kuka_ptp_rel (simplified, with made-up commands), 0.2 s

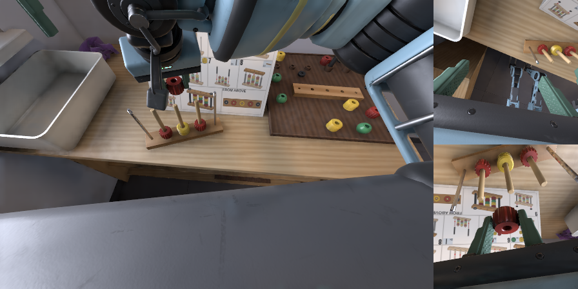R joints 130 6 -80 102 -105 97 -96, 485 63 970, 41 7 -91, -17 98 0, 39. L joints 150 47 -89 89 -67 115 -133, 498 295 1085, -9 0 -100, 0 -100 0, 110. Torso joints 322. Base. Head -6 63. Camera 204 -6 1203, 45 -4 -89, -10 -100 0

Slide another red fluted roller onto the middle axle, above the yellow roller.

R: PTP_REL {A1 -0.95, A2 -1.47, A3 -1.19, A4 0.19, A5 -1.21, A6 -0.59, A7 1.72}
R: GRIP(32.7)
L: PTP_REL {A1 0.01, A2 -0.06, A3 0.00, A4 0.00, A5 0.02, A6 0.00, A7 0.06}
